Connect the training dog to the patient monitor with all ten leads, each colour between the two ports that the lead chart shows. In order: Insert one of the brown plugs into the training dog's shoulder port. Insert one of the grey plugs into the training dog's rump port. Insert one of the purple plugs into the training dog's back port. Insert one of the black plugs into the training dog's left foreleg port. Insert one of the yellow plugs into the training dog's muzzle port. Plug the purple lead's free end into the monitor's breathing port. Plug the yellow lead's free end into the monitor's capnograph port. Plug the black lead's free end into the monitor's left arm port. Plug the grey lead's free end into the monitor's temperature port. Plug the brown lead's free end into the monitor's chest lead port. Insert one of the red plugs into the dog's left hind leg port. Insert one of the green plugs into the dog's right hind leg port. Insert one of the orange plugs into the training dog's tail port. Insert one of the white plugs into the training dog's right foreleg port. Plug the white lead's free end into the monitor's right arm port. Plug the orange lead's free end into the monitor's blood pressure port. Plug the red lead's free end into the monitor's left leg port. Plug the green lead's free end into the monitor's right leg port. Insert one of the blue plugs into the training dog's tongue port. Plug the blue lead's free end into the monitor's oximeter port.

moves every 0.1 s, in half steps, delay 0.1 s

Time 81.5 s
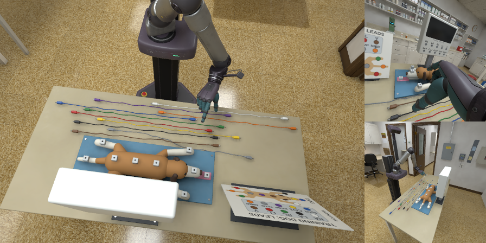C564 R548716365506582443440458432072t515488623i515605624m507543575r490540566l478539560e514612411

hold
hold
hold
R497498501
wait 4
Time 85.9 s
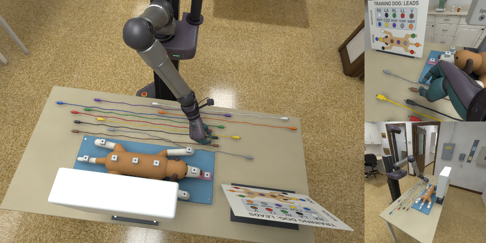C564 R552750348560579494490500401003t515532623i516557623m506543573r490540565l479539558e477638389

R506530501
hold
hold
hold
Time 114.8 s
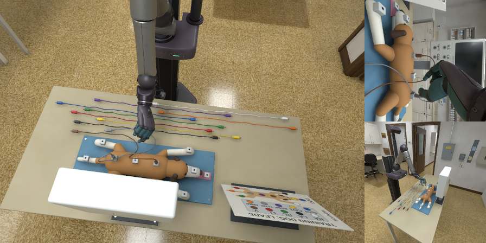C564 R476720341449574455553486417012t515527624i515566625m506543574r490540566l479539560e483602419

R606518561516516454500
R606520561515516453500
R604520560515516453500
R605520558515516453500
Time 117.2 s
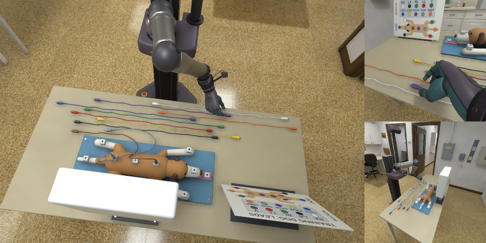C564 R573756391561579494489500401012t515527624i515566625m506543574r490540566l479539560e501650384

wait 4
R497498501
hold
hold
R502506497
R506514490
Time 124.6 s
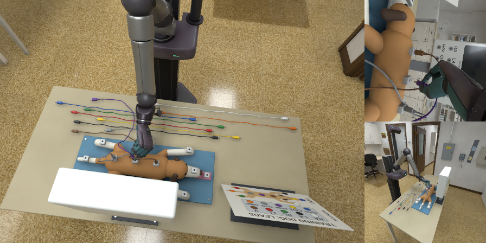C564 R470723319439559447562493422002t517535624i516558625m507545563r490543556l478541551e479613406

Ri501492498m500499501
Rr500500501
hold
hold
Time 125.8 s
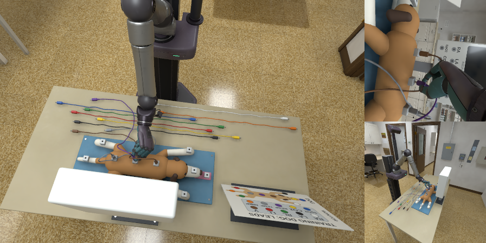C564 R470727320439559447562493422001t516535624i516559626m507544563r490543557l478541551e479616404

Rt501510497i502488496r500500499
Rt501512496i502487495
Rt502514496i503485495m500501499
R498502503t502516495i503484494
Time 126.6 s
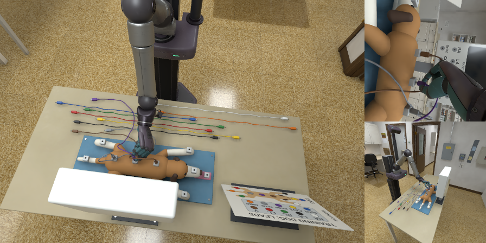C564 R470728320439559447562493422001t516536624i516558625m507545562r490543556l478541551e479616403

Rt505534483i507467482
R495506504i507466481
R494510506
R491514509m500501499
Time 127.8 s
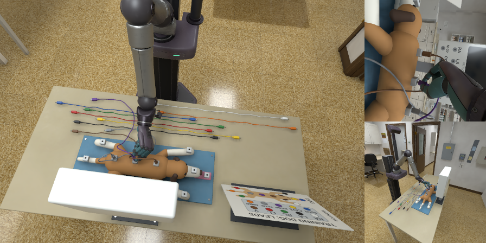C564 R470730320439558446562492422000t514539623i516559626m507545562r490543556l478541551e479618402

R496516503
hold
hold
R494504503
R496500503
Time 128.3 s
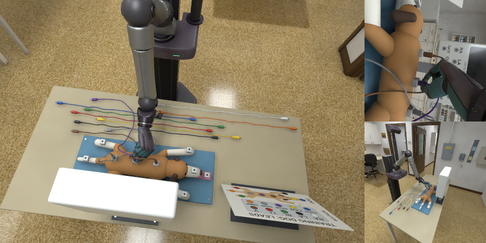C564 R470730320439558446562492422000t513538623i516559626m507545562r490543556l478541551e479618402

R496494503
R499492502
R499492502
Rt505530486i506467483
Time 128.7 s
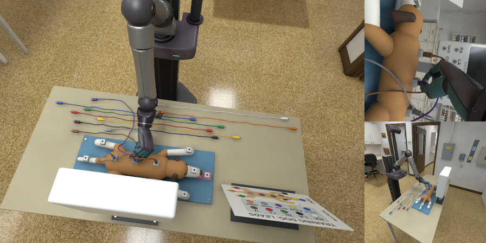C564 R470730320439559447562493422000t515538623i516559626m507545562r490543556l478541551e479617402

Rt505531484i507466481
Rt505533483i507464480
hold
hold
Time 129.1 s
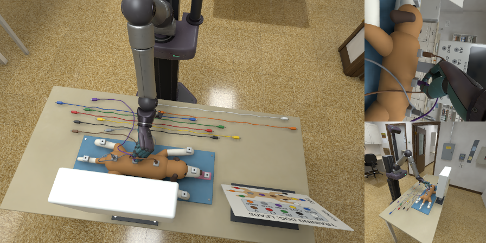C564 R470730320439559447562493422000t515538624i516559626m507545562r490543556l478541551e479617402

Rt502518493i503481492
Rt499500500i499500500
Rt500498500i500502500
Rt500496500i500504500
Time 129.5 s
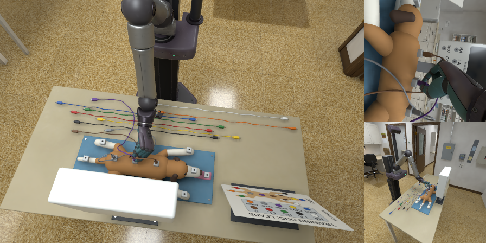C564 R470729320439559447562493422002t516536624i515560626m507545562r490543556l478541551e479617402

Rt500492499i500507499m500500502r500499502l500499501
Rt499492500i499507499m500497504r500500504l501497503
Rt500495501i500503500m500498508r500499504l500498505
Rt500498501m499500506r500498506
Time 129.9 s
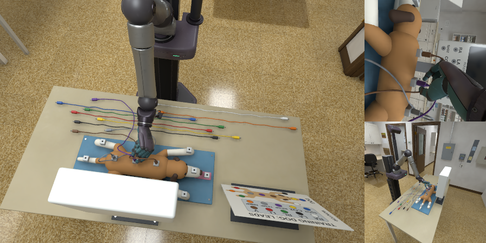C564 R470729320439559447562493422012t515528624i515567625m507544565r490542559l479539553e479617403

R507496508i500498500m499500505r500498505l500500502
R517488519m500500505r500499504l501500502
R530478528m500499503
R539470533m500500502r500500502
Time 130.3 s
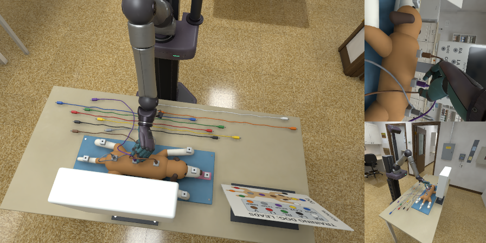C564 R472728321439559447562493422012t515527625i515566625m506543573r490540564l479539557e481615404

R549460543m500501501l500500502
R561446555502502497500
R573448570504504489500
R578466587509508475500l500500501
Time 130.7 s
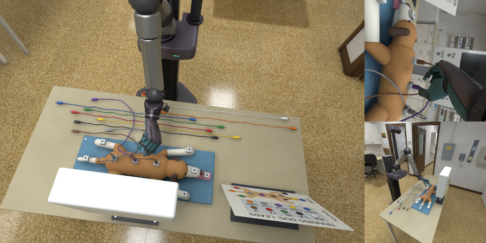C564 R480721328440560447561493421012t515527625i515566625m506544574r490540566l479539559e487607411

R578490598512512466500
R575508601514516458500e502470542
R570516592515516456500
R567520576516516454500
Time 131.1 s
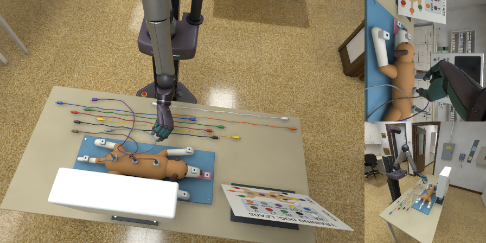C564 R494720344449574455554487417012t515527625i515566625m506544574r490540566l478539559e489601419

R566520557516516454500
R565520543516516454500
R563520535514516455500
R560520531514516455500
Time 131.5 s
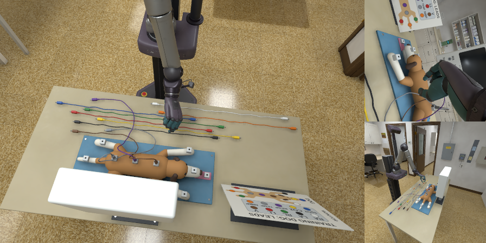C564 R506724354467588466542482411012t515527625i515566625m506544574r490540566l478539559e488601420

R560520528515516453500
R561520529516516454500
R561522529516516454500
R561522529515516453500
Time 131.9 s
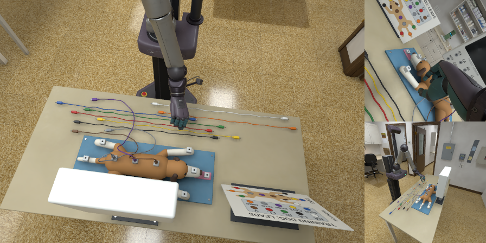C564 R517728358489596476528480406012t515527625i515566625m506544574r490540566l478539559e484603418

R561524529515516453500
R560522528515514453500
R560524528515514453500
R560524528515516453500e447556450
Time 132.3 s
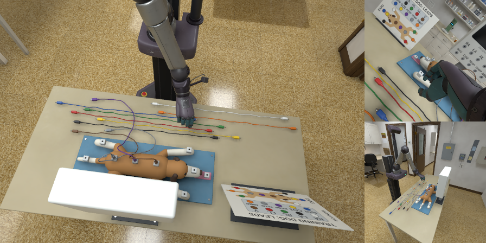C564 R529732363513598485515483403012t515527625i515566625m506544574r490540566l478539559e478608411

R560524520515516453500e445566447
R557526504515516453500e444578444
R556528485514516455500e442588443
R554532473515516453500e442600443
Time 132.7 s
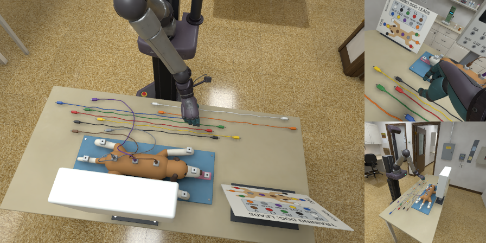C564 R540737366537592491502489401012t515527625i515566625m506544574r490540566l478539559e470620402

R553544466514514458500e446616440
R552566465512512461500e457638437
R547584473509510471500e474642440
R534590484e490630451
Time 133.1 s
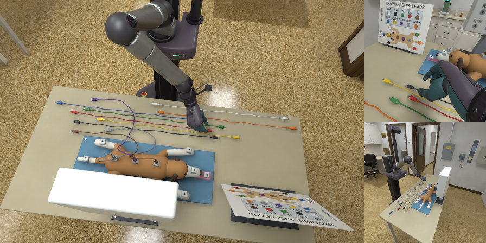C564 R549745360557582494492498400012t515527625i515566625m506544574r490540566l478539559e462641392

R522574494e501594466
R512544500e503554481
Re502524492
R501504503
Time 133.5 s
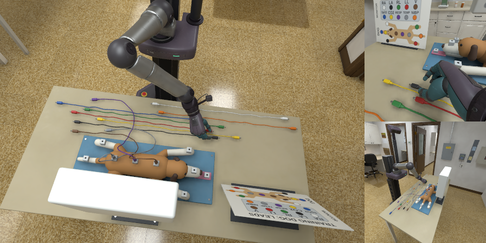C564 R554756359561579494490500400012t515527625i515566625m506544574r490540566l478539559e463653388

hold
hold
R504504497500504500500
R508510493500506500500
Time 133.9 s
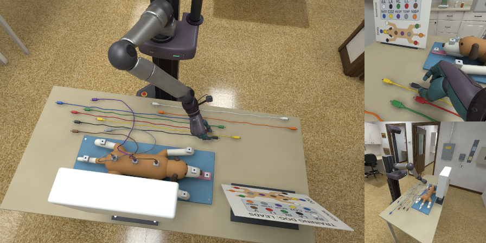C564 R554756359561579494490500401012t515527625i515566625m506544574r490540566l478539559e463653387

R514518492501506498500
R517520494
R521520496498502499500
R524518497
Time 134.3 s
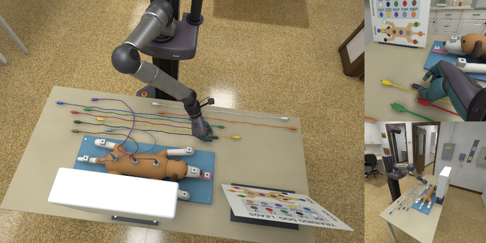C564 R557759357561579492487500401012t515527625i515566625m506544574r490540566l478539559e466657386

R519514495
R511510488
R505506487
R500506488
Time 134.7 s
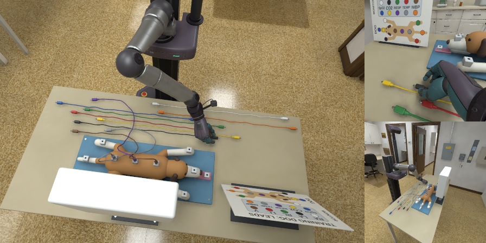C564 R559762355561579492487500401012t515527625i515566625m506544574r490540566l478539559e469659384

R498510495
R498512499
R499510502
hold
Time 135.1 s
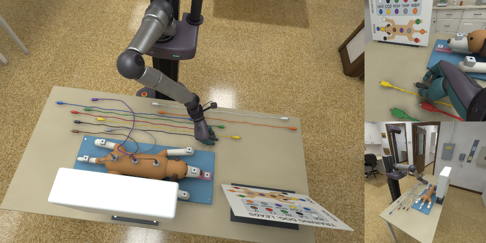C564 R559763354561579492487500401012t516527625i515566625m506544574r490540566l478539559e469661384

hold
Rt498500500
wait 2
Rt498506500i500496500
hold
Ri500495500
Rt498507499i500495500
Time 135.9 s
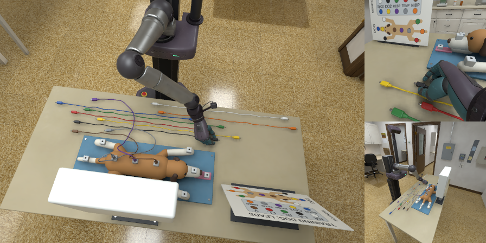C564 R559763355561579492487500401008t517531625i515563625m506544574r490540566l478539559e469661384

Ri500495500
Rt498506500i500495500
Rt499502499i501497499
Rt500509497i502491497m500500498r500500498l501501499
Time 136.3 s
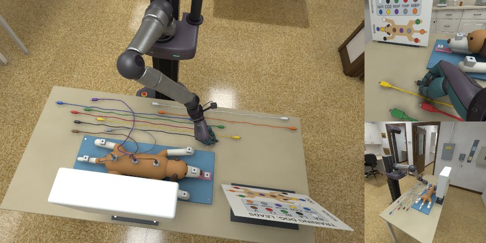C564 R559763354561579492487499401002t516535625i516560626m506544574r490540566l478539559e469661384

Rt500514494i503484494m500500497r500500497l501500497
Rt500517494i502483494m500500497
Ri502483493m500500497r500500497l501500497
Rm500500497r500500497
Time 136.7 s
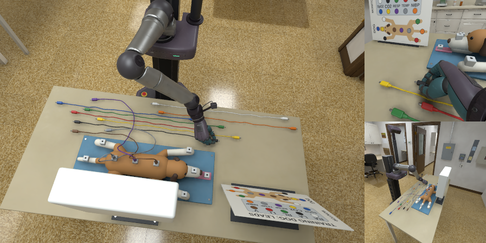C564 R560763354561579492487500401000t516536624i516558625m507544571r490540563l479539557e469661384

Rm500500497l501501498
Ri503484494m500500497r500500497l500500498
R498496503
R498486503m500500497r500501497l500500498
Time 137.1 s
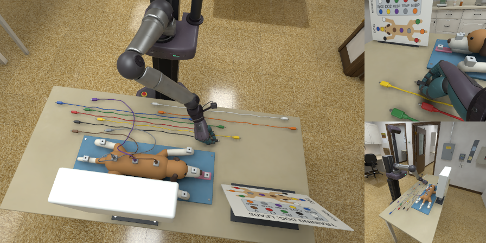C564 R559764354561579492487500401000t517536624i516558625m507544568r490540560l479540554e469661384

R498468503
R499446502t500511496i501489496m500500497r500501498l500501498
R494428499499498506500t501507498i501493498m500500497
R489418496497496517500i501493498m500501498r499501499l500501499
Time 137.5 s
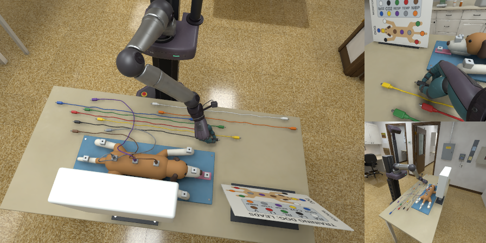C564 R559758355561579492487500401001t516536624i516558625m507544565r490541557l479540552e469654385

R483422490495494529500l500501500
R479440488494492540500r499502499
R476458486492490544500t501509497i501491497l500501500
R474468485493490546500t501511496i501489496
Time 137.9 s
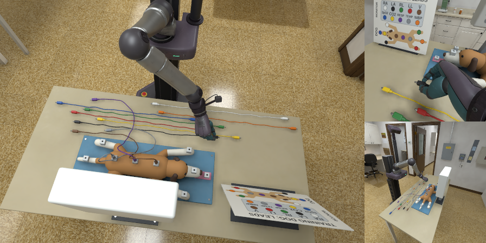C564 R556747352545589491492494400002t516535624i516559626m507545563r490543556l478541551e480633391

R472472484493490546500t501513496i502487496
R474470485492490548500t501511497i502489496e582432541
R474472485492488548500t501509497i502491497r500500499e578442541
R474472485492490548500t501511497i502489496e574452539
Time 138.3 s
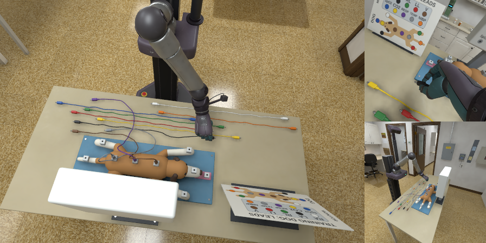C564 R551743350523597490499489401001t516536624i516559625m507545563r490543556l478542551e493621398

R474474485492490548500t501507498i501493498e571462537
R474476485492490548500t501508498i501492498e566470534
R474476485492488548500
R474476485492490548500t501507498r500500501
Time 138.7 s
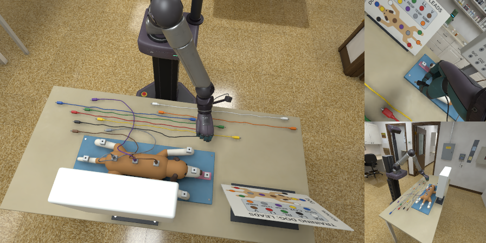C564 R546739347497599486509486401002t516535624i516559626m507545563r490543556l478542551e504615404

R473478487492490548500
R473478487492490548500
R473478487492488548500
R473478487492488548500
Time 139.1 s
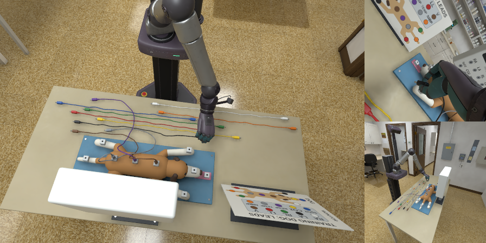C564 R540736344472594480519485403002t517535624i516559626m507545563r490543557l478542551e511614407

R471480486490490547500
R471480486490490547500
R471482486490490547500
R473482487493490546500
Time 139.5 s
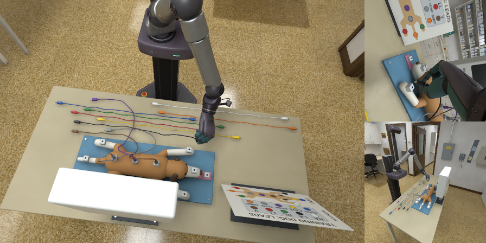C564 R535732341449582473529487405002t517535624i516559626m507545563r490543557l478542551e517615408

R471490486493490546500
R473506487493490546500
R476530489493492537500
R485554494495494525500
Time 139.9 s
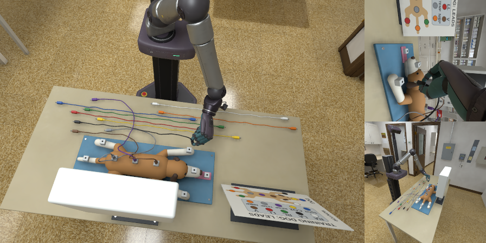C564 R530731338431565467537492408002t517535624i516559626m507545563r490543557l478542551e523620407

R492556498
R495538502
hold
hold
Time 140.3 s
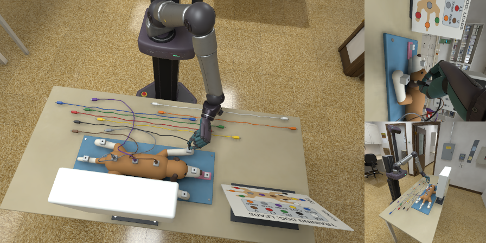C564 R529739338427559464539493408002t517535624i516559626m507545563r490543557l478542551e527626403

hold
hold
hold
hold
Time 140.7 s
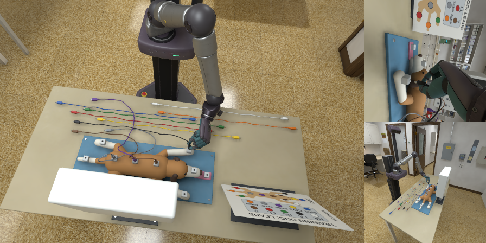C564 R529739338427559464539493408002t517535624i516559626m507545563r490543557l478542551e527626403

R503510504
R504520505
R504522505
R501518503
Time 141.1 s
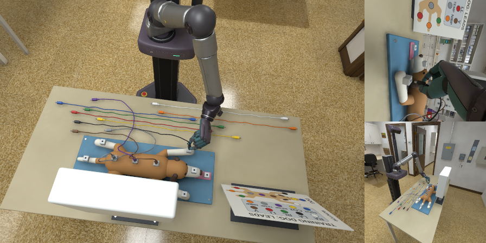C564 R529741338427559464539493408002t517535624i516559626m507545563r490543557l478542551e528628402

R499514502
R499512502
hold
Rt503509497i501490496r500500499
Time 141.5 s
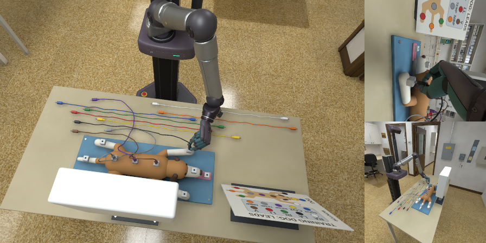C564 R530743338427559464540493408002t516535624i516559626m507545563r490543557l478542551e529630402

R496504503t503511497i501489496
R496504503t504513496i502487495
Rt503514495i502486495
Rt504516494i503485494
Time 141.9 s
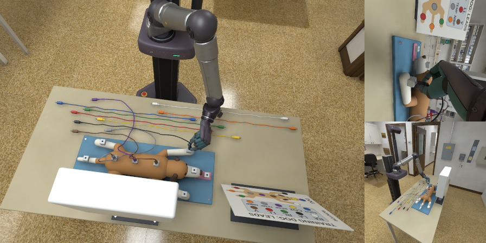C564 R530744338427559464540493408001t516536624i516558625m507545563r490543556l478542551e529630402

Rt505525490i505475489
Rt506533484i507468483
R495504504t506534483i507467482
R494508506
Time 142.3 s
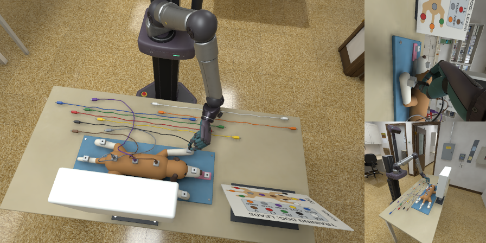C564 R530744338427559464540493408000t516537624i516558625m507545563r490543556l478542551e529630402

R492512510
R490518513
R489520512
R489520512
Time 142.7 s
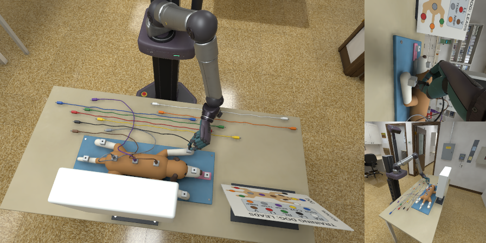C564 R529744339427558463540492409000t516538624i516559625m507545563r490543556l478542551e529631401

R490522510t503533483i507466481
R492522507
R495520502
R494518499
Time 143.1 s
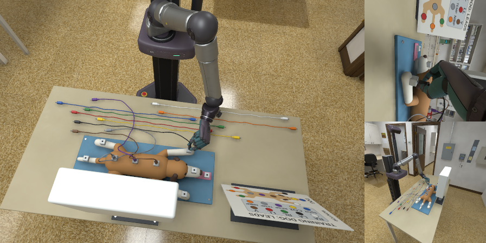C564 R529745339428558463540491409000t513539623i515560626m507545563r490543556l478542551e530632401

R494516499
R493512501
hold
hold
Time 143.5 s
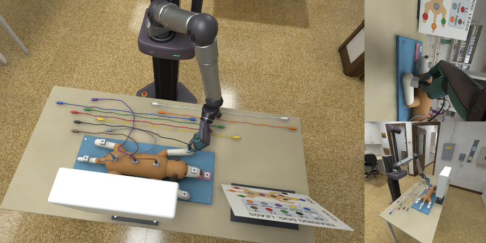C564 R529746338427558464540492409000t511539623i516560626m507545563r490543556l478542551e530633401

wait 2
R495502504
R496498503
R496494503
R498490503
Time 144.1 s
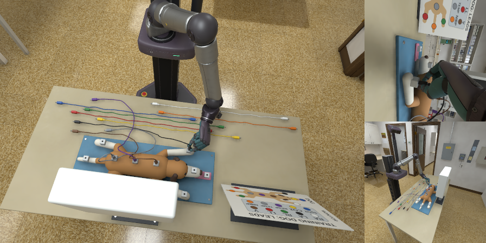C564 R529746338427559464540493408000t512539623i516560626m507545563r490543556l478542551e529632401

hold
Rt506529486i506468484m500500499r500501499l500500499
Rt506532483i507465481
hold
